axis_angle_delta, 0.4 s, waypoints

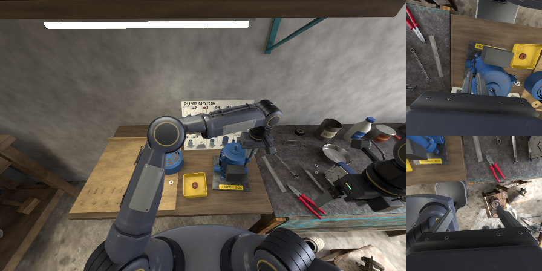R 173 -381 1171, 0 0 -100, 0 -100 0, 104. L 405 -214 1075, 0 0 -100, -4 100 0, 9. Base. Camera 52 -5 1576, 69 -2 -73, -3 -100 0

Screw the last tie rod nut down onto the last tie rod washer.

right position: 0.0 0.0 0.0
left position: 0.0 0.0 0.0; rotation: 0.00 0.02 -1.00 28.1; gripper: 0.0
base: 0.0 0.0 0.0
